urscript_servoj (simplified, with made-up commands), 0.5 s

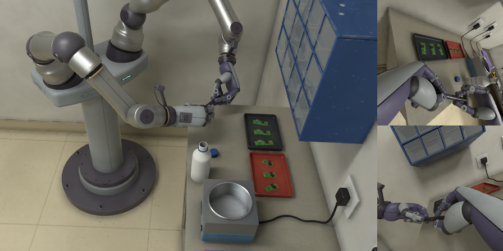R joints -5 55 88 -92 -46 103, 633 69 87, -27 84 -47, 91 39 16, 0, tips 17 38 137, 23 61 136, 6 36 96, -11 31 88. L joints 4 36 88 54 31 13, 616 135 82, 13 -96 -26, -76 -26 59, 0, tips 17 -41 135, 23 -54 135, 6 -61 139, -11 -28 71. Camera 1283 -655 952, -51 50 -70, 67 74 5
right: servoj([-0.0943, 0.9588, 1.5428, -1.5986, -0.8019, 1.7940])
right: rq_move(255)
right: set_thumb([0.017, 0.038, 0.137])
right: set_index([0.023, 0.061, 0.136])
right: set_middle([0.006, 0.036, 0.096])
right: set_ring([-0.011, 0.031, 0.088])
left: servoj([0.0724, 0.6341, 1.5436, 0.9387, 0.5416, 0.2248])
left: rq_move(255)
left: set_thumb([0.017, -0.041, 0.135])
left: set_index([0.023, -0.054, 0.135])
left: set_middle([0.006, -0.061, 0.139])
left: set_ring([-0.011, -0.028, 0.071])

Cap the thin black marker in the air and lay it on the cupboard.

right: servoj([-0.0954, 0.9613, 1.5452, -1.5955, -0.8045, 1.7884])
right: set_thumb([0.020, 0.057, 0.131])
right: set_index([0.022, 0.051, 0.132])
right: set_middle([0.005, 0.037, 0.099])
left: servoj([0.0665, 0.6353, 1.5461, 0.9410, 0.5319, 0.2279])
left: set_thumb([0.018, -0.057, 0.129])
left: set_index([0.023, -0.049, 0.133])
left: set_middle([0.005, -0.049, 0.133])
left: set_ring([-0.011, -0.028, 0.070])
